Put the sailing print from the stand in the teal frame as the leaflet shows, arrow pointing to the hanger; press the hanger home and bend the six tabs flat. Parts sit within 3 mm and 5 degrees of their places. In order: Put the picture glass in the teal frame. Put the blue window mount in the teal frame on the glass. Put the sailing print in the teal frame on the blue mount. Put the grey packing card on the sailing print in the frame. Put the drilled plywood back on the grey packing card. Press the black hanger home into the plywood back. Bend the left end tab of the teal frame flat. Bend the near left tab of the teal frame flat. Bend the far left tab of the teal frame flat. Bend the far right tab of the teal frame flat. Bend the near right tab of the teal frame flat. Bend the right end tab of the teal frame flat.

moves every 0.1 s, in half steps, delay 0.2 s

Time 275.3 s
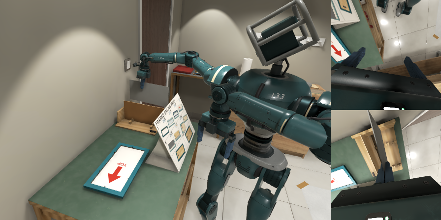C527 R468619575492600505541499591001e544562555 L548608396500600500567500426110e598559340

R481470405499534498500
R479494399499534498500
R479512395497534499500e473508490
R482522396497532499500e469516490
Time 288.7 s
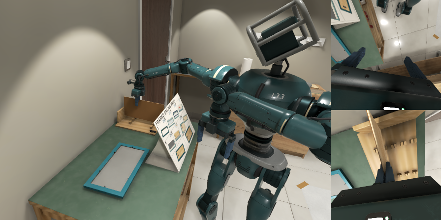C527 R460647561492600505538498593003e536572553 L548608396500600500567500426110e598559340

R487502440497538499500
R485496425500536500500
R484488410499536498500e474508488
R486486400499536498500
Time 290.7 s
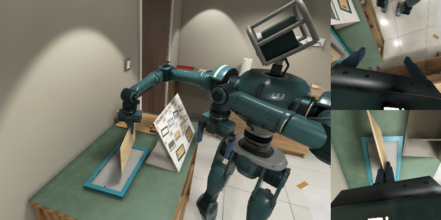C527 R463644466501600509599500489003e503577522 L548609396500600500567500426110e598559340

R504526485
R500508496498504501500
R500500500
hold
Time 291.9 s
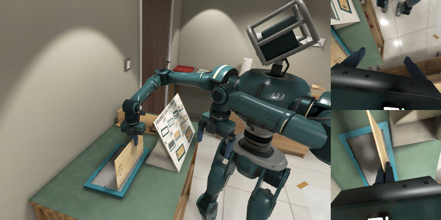C527 R469652455507600506596495471003e500580515 L548608395500600500567500426110e598559340

R500504504500500496500
R498504501501500493500
R494506496502500490540
R490506498499500485540
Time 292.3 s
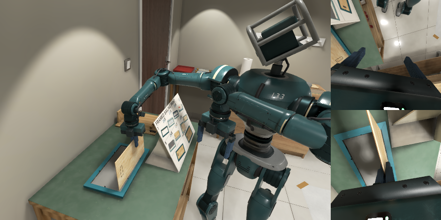C527 R469654455511599506595491471003e500581514 L548608396500600500567500426110e598559340

R486504502495500480540
R482504504492500477540
R482504504492500479540
R487504502494500487540
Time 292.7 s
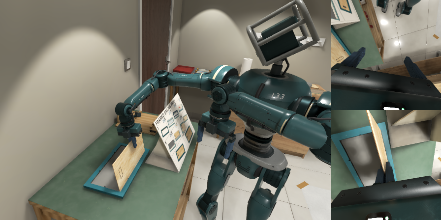C527 R467656455522597506594481471003e498582510 L548608395500600500567500426110e598559340

R492506502498500496540
R492506502502500504540
R488506503503500505540
R486508504502500508540
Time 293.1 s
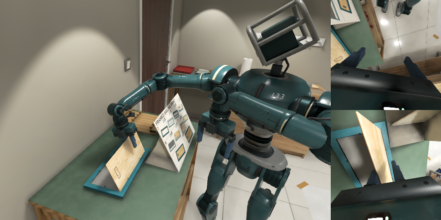C527 R465656456532595502591470472036e497584506 L548608395500600500567500426110e598559340

R486510504502500508540
R487512506503500507540
R486514504503500507538
R486516504502500508500
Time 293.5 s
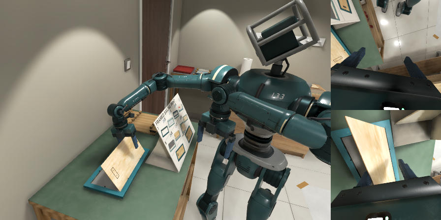C527 R462658457527596503593475472072e497584506 L548608396500600500567500426110e598559340

R488518503502500508500
R488520503503500507500
R488520503503500507500
R487522502501500506500
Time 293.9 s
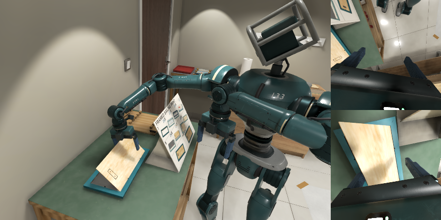C527 R459661458522597505594480472109e497585505 L548608396500600500567500426110e598559340

R486522504501500506500
R486526504502500508500
R485528505503500507500
R485530505503500507500
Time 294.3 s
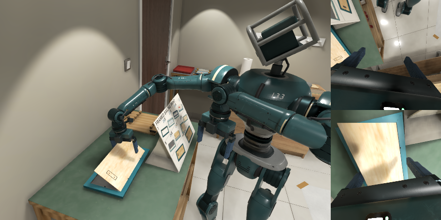C527 R457666458517598506595485472110e497586504 L548608396500600500567500426110e598559340

R486528504502500508500
R488530503502500508500
R488528503501502506500
R490524502502502504500
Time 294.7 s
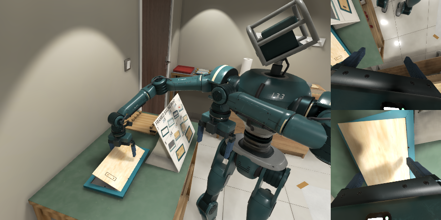C527 R453672459512599508595491472110e497588502 L548608395500600500567500426110e598559340

R492518502501500502500
R492510502
R492504502
R494500501
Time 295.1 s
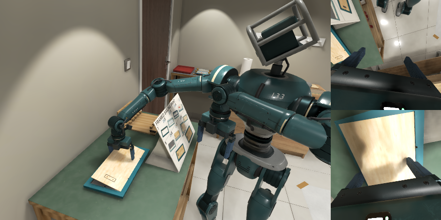C527 R451677460509599509596494471110e497591500 L548608396500600500567500426110e598559340

R495500503
R490502502500500504500
R488504503502500508500
R493504503503500507500
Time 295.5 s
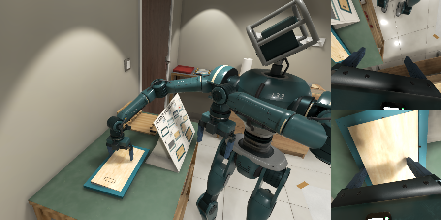C527 R450677460509599509596494471110e497591499 L548608396500600500567500426110e598559340

R496500502502500504500
hold
hold
R505474506500500500460
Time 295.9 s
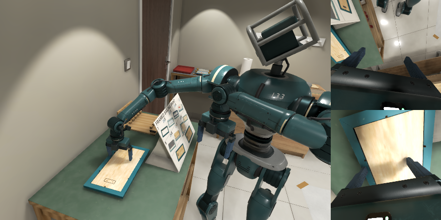C527 R448678461505599510596499471110e497591499 L548608396500600500567500426110e598559340

R511450519500500500460
R524452546498500501462
R543476572498502501500
R552492586496502502500
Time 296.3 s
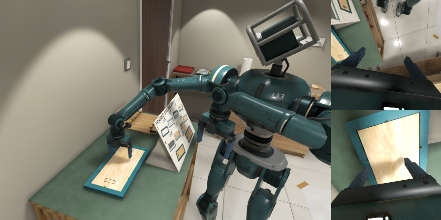C527 R449673462504599510596499471095e497588503 L548609395500600500567500426110e598559340

R553496588
R553496588496502502500
R553496588
R553496588496502500500
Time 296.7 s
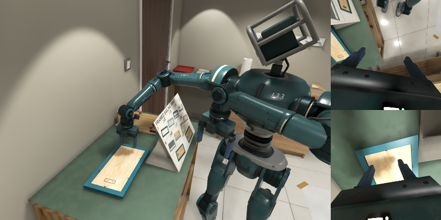C527 R459669479503600508596500471066e504583522 L548608396500600500567500426110e598559340

R553496588
R554498587496500502500
R555500587496502502500
R554500587e566470551
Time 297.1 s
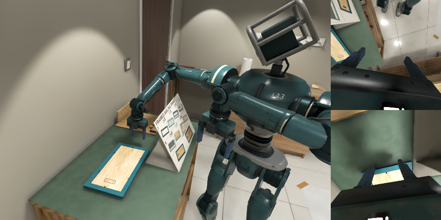C527 R470668497502600505595499469066e516576538 L548608396500600500567500426110e598559340

R554500585498502501500e571474546
R553500583496500502500
R552504582496500502500
R539516563496502502500
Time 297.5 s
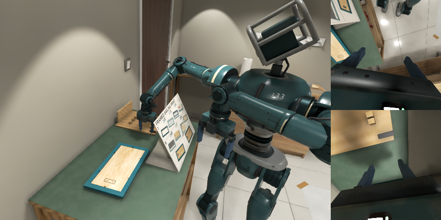C527 R481668515501600503595500468066e530570549 L548608396500600500567500426110e598559340

R526526541
R511520519
hold
hold
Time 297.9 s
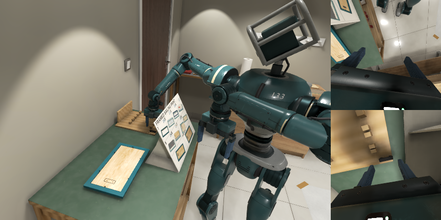C527 R490671528500600500595500468066e538565553 L548608396500600500567500426110e598559340

R500500500
R500504500500500500492
R498518496
R497534495
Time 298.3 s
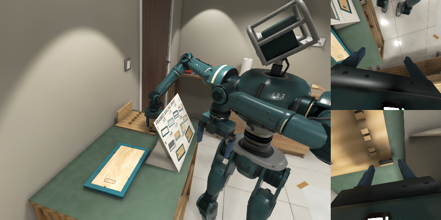C527 R490672529500600500595500468065e538565553 L548608396500600500567500426110e598559340

R498538496
R499530498
R502516499
hold
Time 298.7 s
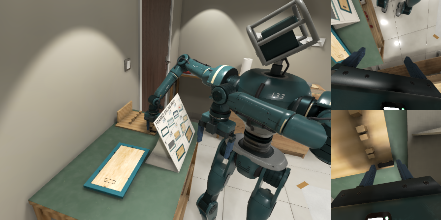C527 R490679529500600500595500468058e534567551 L548608396500600500567500426110e598559340

hold
R498500501498500501460
R498500501498500501460
R500500500500500500460
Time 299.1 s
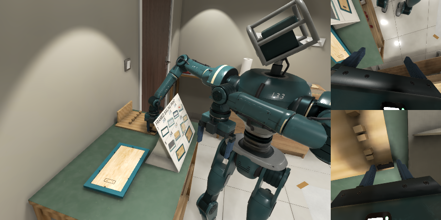C527 R490680529500600500595500468057e533568551 L548608396500600500567500426110e598559340

R500500500500500500490
R500500500500500500490
R500500500500500500490
hold
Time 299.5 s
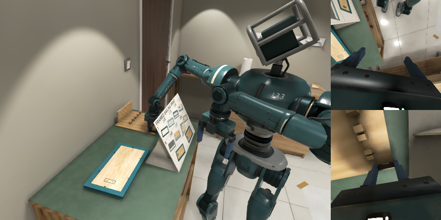C527 R490680529500600499595500468045e533568551 L548608396500600500567500426110e598559340

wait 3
R498472496
R493446490e528490513
R477448465e512498506
R459468437499498498500e478516491
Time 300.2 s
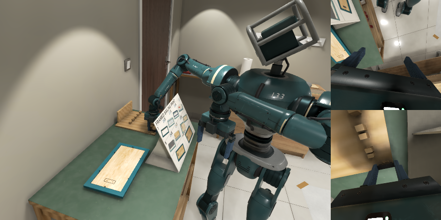C527 R490676528500600500595500468045e534567551 L548609396500600500567500426110e598559340

R448484418
R447490417
R451492415
R452492417500498500500
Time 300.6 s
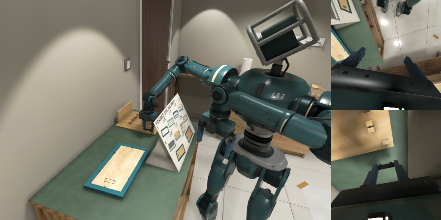C527 R481670515501600499595499469045e531569550 L548608395500600500567500426110e598559340

R453494414
R455494415
R463496422
R470498437501498502500
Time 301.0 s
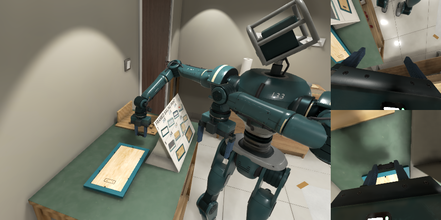C527 R471669497501600500595499469045e519574541 L548608396500600500567500426110e598559340

R483500464
R494500487
R500500500
hold
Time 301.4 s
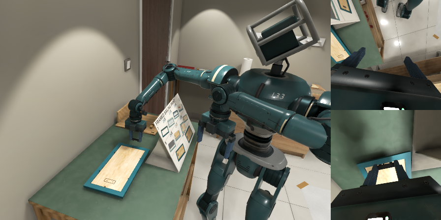C527 R466668486500600500595500470045e512578533 L548609395500600500567500426110e598559340

B501501500
R500500500 B508505501
B521513502
B533522503
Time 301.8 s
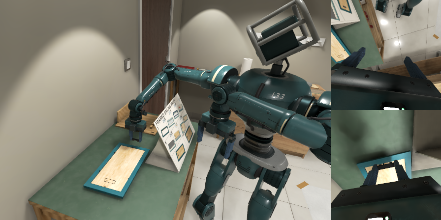C527 R466668486500600500595500470045e512578533 L548608395500600500567500426110e598559340

B539526503
B537524503
B528518502
B513509501
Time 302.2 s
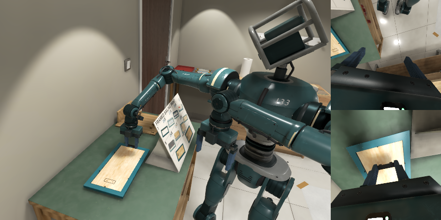C527 R462668469500600500596500471045e508578519 L544609378500600500568500427110e595559326

hold
hold
hold
hold
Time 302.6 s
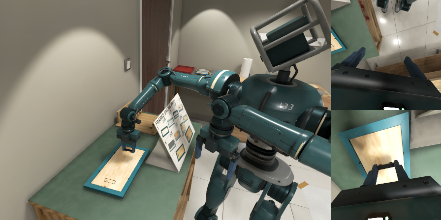C527 R460668462500600500596500471045e505578510 L543608373500600500568500427110e594559317

hold
hold
hold
R488500470
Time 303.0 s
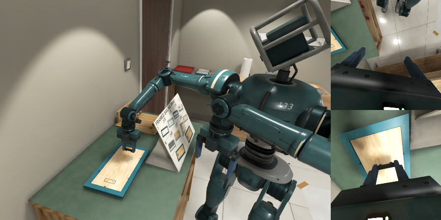C527 R460668463500600500596500471045e505578510 L543608373500600500568500427110e594559318

R476502438
R465504415
R461506406
R460506399
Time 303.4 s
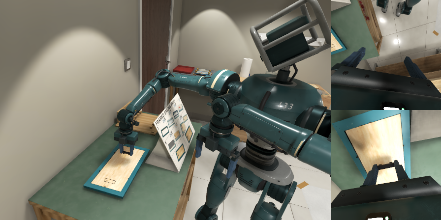C527 R457668455500600500596500471045e502580506 L543608373500600500568500427110e594559318

R462506399500498500500
R463508400
R464512407
R471522427498500501500
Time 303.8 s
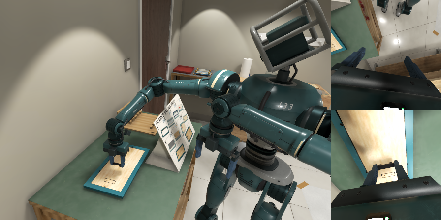C527 R449670434501600501596500472045e493586489 L543608373500600500568500427110e594559318

R480530452
R490524478
hold
hold
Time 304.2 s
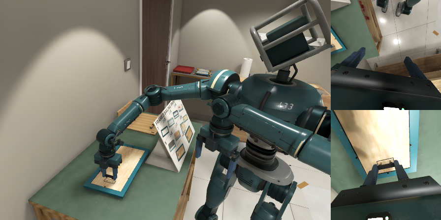C527 R444675420501600500596499472045e490591472 L543608373500600500568500427110e594559318

hold
hold
R501514502503500501500
R500524504
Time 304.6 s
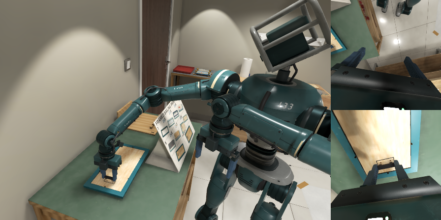C527 R443675420500600500596500472045e490592471 L543608373500600500568500427110e594559318

R501522502503500501500
R498512501
R500510500
R501512502
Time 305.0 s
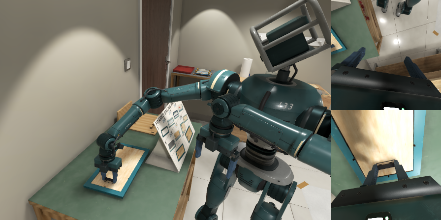C527 R443679420499600501596501472045e490593470 L543608373500600500568500427110e594559318

R501518502e498502492
R501522502
R501522502
hold
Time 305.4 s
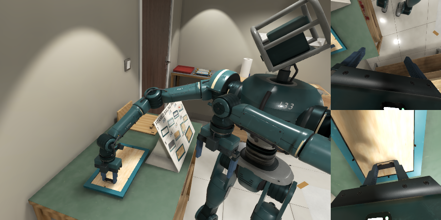C527 R443679421499600501596501472045e490593469 L543608373500600500568500427110e594559318

R501514502
R501506502
R501500502
R501496502
hold
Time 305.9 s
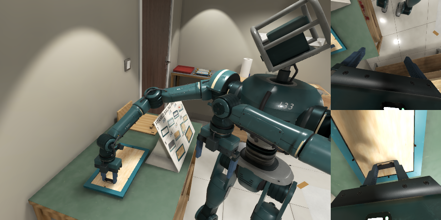C527 R443679421499600501596501472045e490593469 L543609373500600500568500427110e594559318

hold
R500498500
R500498500502500499500
hold
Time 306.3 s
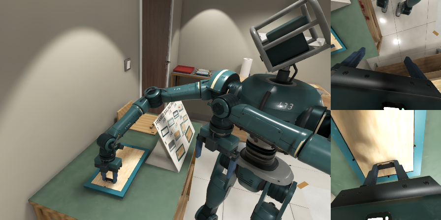C527 R443679421499600501596501472045e490592469 L543608373500600500568500427110e594559318

hold
R500502500
R500504500500500500519
hold
hold
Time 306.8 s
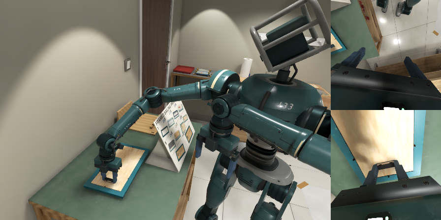C527 R443679421500600502596501472045e490592469 L543608373500600500568500427110e594559318

hold
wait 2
R501498497
R503482492499500498500
R508468483498500496500
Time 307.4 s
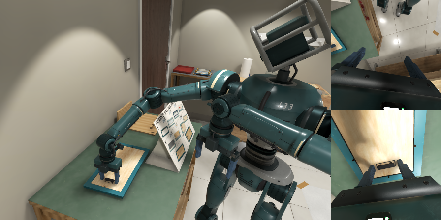C527 R443679421500600502596501472064e490593469 L543608373500600500568500427110e594559318

R513472470497500495500
R518484459497500493500
R520492453496500491500
R520494458497500493500
